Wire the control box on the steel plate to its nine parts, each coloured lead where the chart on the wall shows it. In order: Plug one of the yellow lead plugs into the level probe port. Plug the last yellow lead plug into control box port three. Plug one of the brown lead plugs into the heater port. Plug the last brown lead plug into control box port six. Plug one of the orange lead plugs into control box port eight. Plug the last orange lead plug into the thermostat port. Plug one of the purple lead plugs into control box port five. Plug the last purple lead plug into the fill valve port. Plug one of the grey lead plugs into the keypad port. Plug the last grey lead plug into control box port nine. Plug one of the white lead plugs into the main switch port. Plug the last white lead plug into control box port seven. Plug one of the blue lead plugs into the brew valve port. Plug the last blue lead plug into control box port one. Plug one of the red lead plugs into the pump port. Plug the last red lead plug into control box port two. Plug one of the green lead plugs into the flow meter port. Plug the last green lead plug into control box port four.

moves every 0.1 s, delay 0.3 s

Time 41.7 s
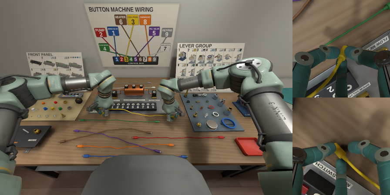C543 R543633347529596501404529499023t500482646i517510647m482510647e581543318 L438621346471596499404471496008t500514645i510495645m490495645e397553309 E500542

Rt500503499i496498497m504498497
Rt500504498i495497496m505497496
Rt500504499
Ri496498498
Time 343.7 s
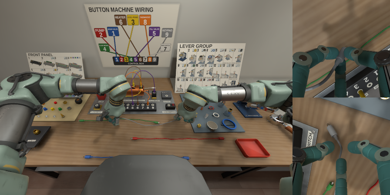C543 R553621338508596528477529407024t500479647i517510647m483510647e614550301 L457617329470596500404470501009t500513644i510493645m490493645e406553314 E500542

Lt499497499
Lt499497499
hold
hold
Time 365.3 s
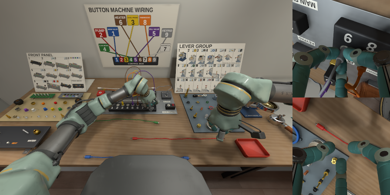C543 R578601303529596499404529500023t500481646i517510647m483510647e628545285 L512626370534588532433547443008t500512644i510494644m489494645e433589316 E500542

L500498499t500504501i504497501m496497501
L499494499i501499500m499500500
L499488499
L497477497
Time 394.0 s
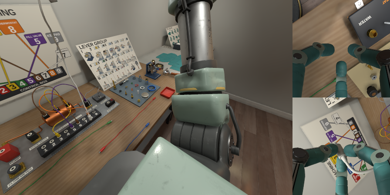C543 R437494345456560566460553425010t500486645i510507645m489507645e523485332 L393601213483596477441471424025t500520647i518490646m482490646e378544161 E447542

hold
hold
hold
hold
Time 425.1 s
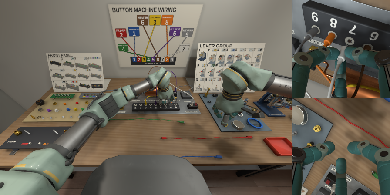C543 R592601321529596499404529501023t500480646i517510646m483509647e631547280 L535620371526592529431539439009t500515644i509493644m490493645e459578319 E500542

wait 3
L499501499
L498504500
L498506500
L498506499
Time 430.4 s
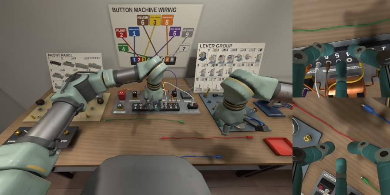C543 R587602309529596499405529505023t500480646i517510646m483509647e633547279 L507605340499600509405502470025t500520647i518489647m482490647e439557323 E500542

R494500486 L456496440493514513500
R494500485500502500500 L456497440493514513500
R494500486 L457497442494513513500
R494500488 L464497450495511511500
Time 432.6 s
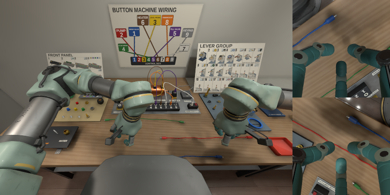C543 R583603300529596497405529507023t500480646i517510646m483509647e632549280 L478603301471596501404471503025t500520647i518489647m482490647e429550322 E500542

hold
hold
hold
hold
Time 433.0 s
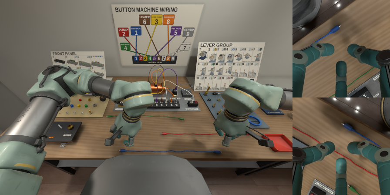C543 R583603300529596498405529508023t500480646i517510646m483509647e633549281 L478603301471596501404471503025t500520647i518489647m482490647e429550323 E500542

hold
R499496494
hold
hold
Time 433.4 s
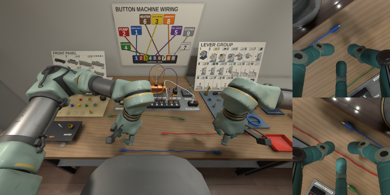C543 R583604300529596497405529507023t500480646i517510646m483509647e632549279 L478604301471596500404471503025t500520647i518489647m482490647e429550320 E500542

hold
R499513500500499500500 L499514500500501500500
R500528498500497500500 L499528499
R501540497500496500500 L498540498500502500500
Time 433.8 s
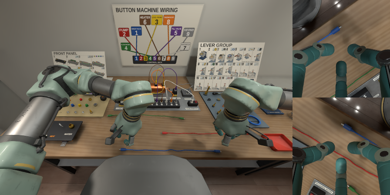C543 R583603300529596498405529508023t500480646i517510646m483509647e632549280 L478603301471596501404471503025t500520647i518489647m482490647e429550322 E500542

R501543498500495500500 L498542499500502500500
R500536499500496500500 L498537499
R500528499500497500500 L499528499
R499516499 L499516499500501499500
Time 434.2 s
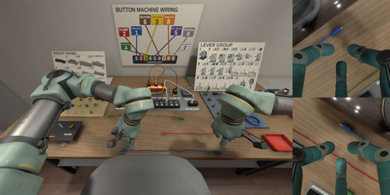C543 R583610300529596498404529505023t500480646i517510646m483509647e633553280 L478610301470596501405470504025t500520647i518489647m482490647e429555322 E500542

L499507499
hold
hold
hold
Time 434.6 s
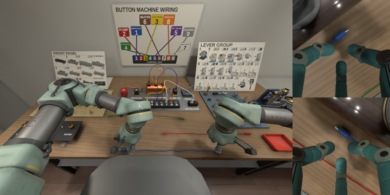C543 R584621300529596499404529502023t500480646i517510646m483509647e633559279 L478621301471596501405471505025t500520647i518489647m482490647e428562321 E500542

L497507498500499500500
L495515496500497500500
L493522494500496500500
L493524494501496500500
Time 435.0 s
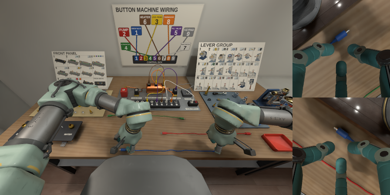C543 R584622300529596499404529502023t500480646i517510646m483509647e633559279 L478622301471596501404471506025t500520647i518489647m482490647e428563321 E500542

L495521495501497500500
L497518497
L499514498
L499511499
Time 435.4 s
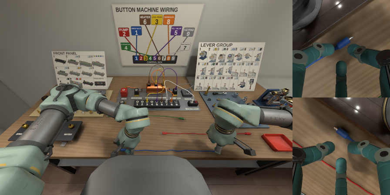C543 R584622300529596499404529502023t500480646i517510646m483509647e633559279 L476629300471596500404471502025t500520647i518489647m482490647e427567321 E500542

L496506499
L494504499
L491504499
L490503499
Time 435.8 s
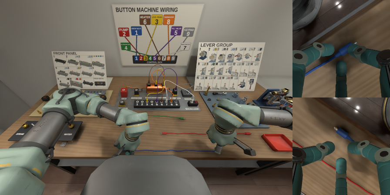C543 R584622300529596499404529502023t500480646i517510646m483509647e633560279 L476633300470596501404470501025t500520646i518489647m482490647e426571320 E500542

R499498500 Lt500502502
L495503499t500502501i496503500m504502500
L497502499i495503500
L497502499m505503500
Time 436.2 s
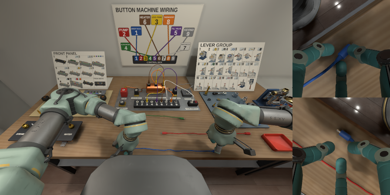C543 R584622300529596499404529502023t500480646i517510646m483509647e633560280 L474633300470595501405470501024t500519646i517490647m482490647e425571320 E500542

Lt500501501m503501500
Lt500497499i496502497m504502497
Lt500495498i494503496m505503496
hold
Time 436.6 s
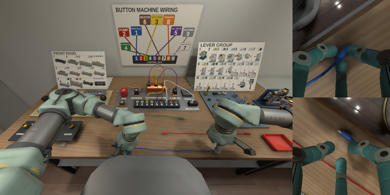C543 R584622300529596499404529502023t500480646i517510646m483509647e633559279 L473634300471596501404471501017t500519646i513493647m487492647e424571319 E500542

Li496503498
Lt500496499i495504497m505503498
Li494504497m506504497
R499499499 L498500499t500495498i493505496m507504496
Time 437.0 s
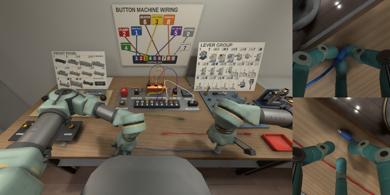C543 R584621300529596499404529502023t500480646i517510646m483509647e633559279 L473634300471596501404471501014t500517645i511493645m488493645e423571319 E500542

L498497499t500493498i492506496m508505496
L499492499t500493497i491506495m509505495
L504485499t500492497i490506494m509506495
L510478499t500491496i489506493m510506494
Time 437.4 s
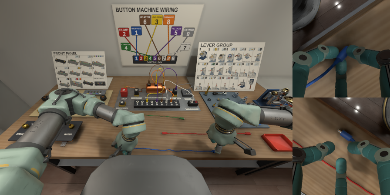C543 R584621300529596499404529502023t500480646i517510646m483509647e633559279 L473634300470596501404470501013t500517645i511493645m489493645e423571319 E500542

L519475499i488506493m511506494
L526476499t500492496i488506493m512506493
L531478499m512505493
L531481499
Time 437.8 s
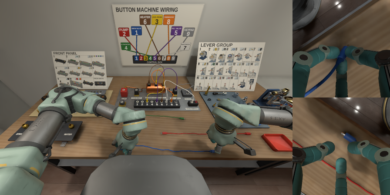C543 R584622300529596499404529502023t500480646i517510646m483509647e633559279 L475629300471596501404471501010t500515644i510495644m489495644e425569320 E500542

L522486499
Lm512505494
L503496499
hold
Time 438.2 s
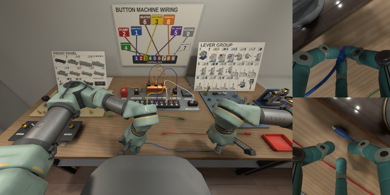C543 R584622300529596499404529502023t500480646i517510646m483509647e633559279 L484623300471596501404471501009t500515644i510495644m490495644e434565322 E500542

hold
hold
R505507497
R510515495500499499500
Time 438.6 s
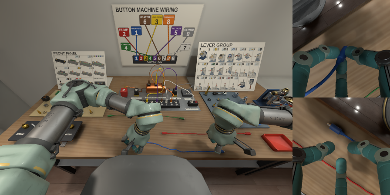C543 R584622300529596499404529502023t500480646i517510646m483509647e633559279 L486621300471596501404471501009t500515644i510495644m490494644e437564323 E500542

R515522492
R515523492 Li487505493
R511519494501500500500
R506513497
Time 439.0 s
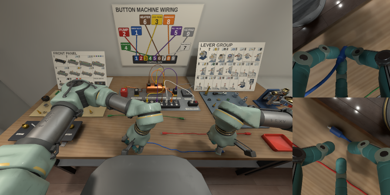C543 R586625299529596499404529501023t500480646i517510646m483509647e634560278 L486621300471596501404471501009t500515644i510495644m490494644e438564323 E500542

R501508499 Lm512504493
R499507499
R499507499
R500507499 Li487505493m512504494
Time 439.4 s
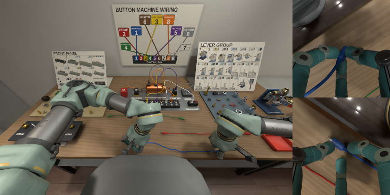C543 R589631298529596500404529501023t500480646i517510646m483509647e636563273 L486621300471596501404471501009t500515644i510494644m490494644e437564323 E500542

R502505499
R504503499
R507503499t500500501
R508503499 Li487505493
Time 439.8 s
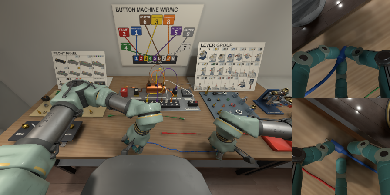C543 R589633298530595500405530501023t500480646i517510646m483509647e636565273 L486621300471596501404471501009t500515644i510494645m490494644e437564323 E500542

R507503499t500498502
hold
Ri497498500m504498500 L499499499
R500501498t500499500
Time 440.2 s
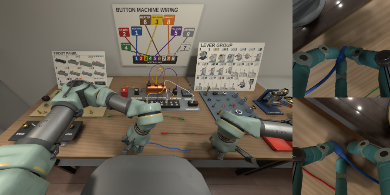C543 R592634298530595500405530501022t500481646i516510646m484509646e637564271 L486621300471596501404471501009t500514644i510494645m490494644e438564323 E500542

Rm504498500
Ri497498500m503498500
Rt500501500i500499500m501500500
R500500498t500505498i495497497m505497497 Li487504493m513504494
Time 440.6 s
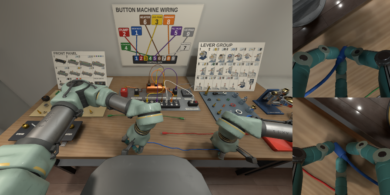C543 R592634298530595500405530501019t500480646i514508646m486508646e637564270 L486621300471596501404471501009t500514644i510494645m490494644e438564323 E500542

Ri495497497m505497496
Rm505497497 Lm513504493
Rt500504499i495497498 Li487505493
Rt500505498i494496497m506497497
R500500499t500506498i493496496m507496496
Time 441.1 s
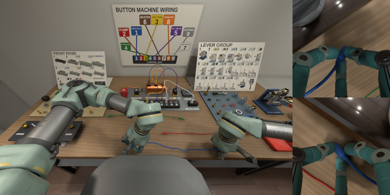C543 R592634298530595500405530501014t500481645i512507645m489506645e637564270 L486621300471596501404471501009t500514644i510493645m490493645e437564323 E500542

Rt500507498i492495496m508495496
R500498499t500507497i491495495m509495495
R499494498t500508497i491494495m510494495 Lm514504493
R497488498t500509497i490493494m511494494 Lt500494497
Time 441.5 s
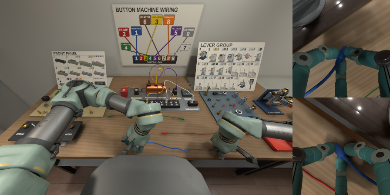C543 R592634298530595500405530501013t500482645i512507645m490506645e637564270 L486621300471596501404471501009t500514644i510493645m490493645e437564323 E500542

R492480498t500509496i488493493m511494493
R486469499t500508496i487494492m512494492 L495493503i486505492
R479455501m512494493 L487483510501500500500
R472447504t500507497i487495493 L480473518
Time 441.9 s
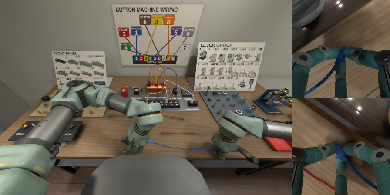C543 R592633298530595500405530501010t500484645i511506645m490505645e638564269 L486621300471596501404471501009t500514644i510493645m490493645e437564323 E500542

R465445511501499500500m512495493e478473541 L475467521502500500500
R458450518e468472548 L474465523502500500500
R453457524502500500500e463474552 L474465523502500500500
R450462527502500500500e456471552 L474465523502500500500
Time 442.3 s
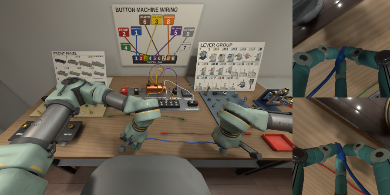C543 R587621298529596500404529501009t500485644i511505644m491505644e635559275 L483618302471596501404471501009t500514644i510493645m490493645e433560323 E500542

R449465529502500500500e453470548 L474465523502500500500
R449465530502500500500e452470543 L474464522503499500500
R449465530503500500500e450475539 L475465522m514504492
R449465529503500500500e450475534 L475465522503500500500
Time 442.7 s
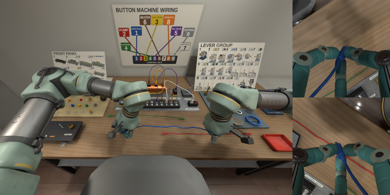C543 R573606305529596502404529501009t500485644i511505644m491505644e624550291 L475607310471596503404471500009t500514644i510493645m490493645e423549320 E500542

R449465529503500500500i487496493m513496493e449475530 L475465522
R454469527 L477468521502500501500
R462475522502500500500 L481473516t500495498
R474482514 L487481511
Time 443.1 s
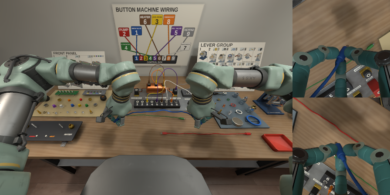C543 R557595315530595505404529502009t500485644i511505644m491505644e609541304 L467596318471596505404471499009t500514644i510493645m490493645e414539316 E500542

L493489505501500500500i485504492
R495495502i486496493m513496493
L500498499501500500500
hold
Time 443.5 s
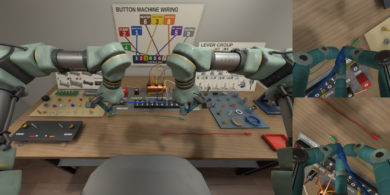C543 R544586323530595506405530503008t500486644i511506644m491505644e596534311 L461586324471595507404471499009t500514644i510493645m490493644e409531311 E500542

hold
L500499499
hold
R501499498
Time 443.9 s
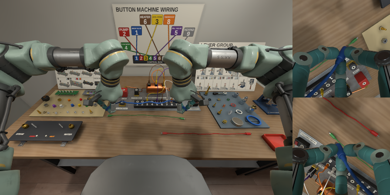C543 R542585324530595507405530503009t500486644i510506644m491505644e594533311 L460586325471595507404471498009t500514644i510493645m490493644e408530311 E500542

R502500498
hold
Rm514496493
R500499499
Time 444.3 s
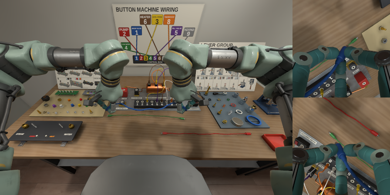C543 R542585324530595507404530503009t500486644i510506644m491505644e594533311 L460586325471595507404471498009t500514644i510493645m490493644e408530311 E500542

Rt500506497i485496492
Rm514496492
R499498500 L501499502500499499500
R495498507501503500500 L504498517502495495500m515504492
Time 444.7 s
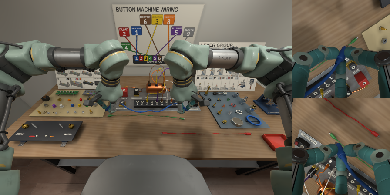C543 R543586324530595507404529503009t500486644i510507645m491506645e595533311 L460586325471595507404471498009t500514644i510493645m490493644e408530311 E500542

R490498516501506501500 L507498535503491489500
R485498523502509501500t500505497 L509497550505487485500
R483498526502511501500e480494507 L510498557505485483500
R482498526502511501500 L510498558506485483500
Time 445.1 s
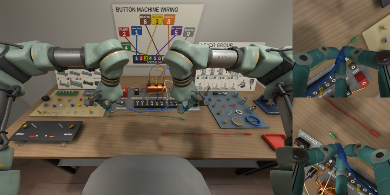C543 R542585325530595507404529503009t500486644i510507645m491506645e594533312 L461586326472596507404472497009t500514644i510493645m490493644e408530311 E500542

R483497526502511501500 L511498557506485483500
R484497526502511501500t500505498 L511497556506485483500
R484497526502511501500m515496492 L512497557506484483500
R484498526502511501500 L512498557506484483500
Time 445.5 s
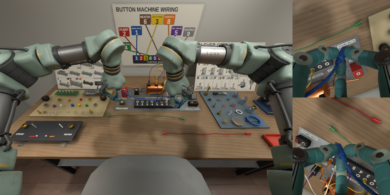C543 R537585333529595505405528514009t500486644i510507645m491506645e588532313 L464585343487599509402489481009t500514644i510493645m490493644e407536312 E500542

R484499525502511501500 L512499557506485483500
R486501523502511501500 L512502556507485483500i484505491
R488503521501511501500 L512507555507485483500
R490506520500510501500i484496492 L512516554507484483500
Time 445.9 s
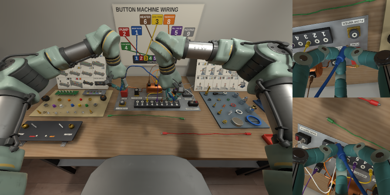C543 R532585341529596503408527527009t500486644i510507645m491506645e581531316 L468585362504599514407509464009t500514644i510493645m490493644e410542315 E500542

R491509519498509501500 L513525553506485483500
R494514517496509501500 L514534550506485484500
R496517515494509501500 L516541546505486485500
R499520513494509501500i484495491 L517548538505489488500
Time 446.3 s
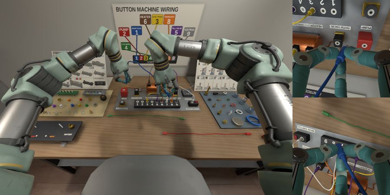C543 R528586349528596500411526538009t500486644i510507645m491506645e574532318 L473587381520596522418529450009t500514644i510493645m490493644e416550317 E500542

R500520512494508501500t500504498 L519551530504493492500i484504491
R501518509496507501500 L517546520503496495500
R501513506497505501500 L514536512502497497500
R501508503m515497491 L509521506t500496498
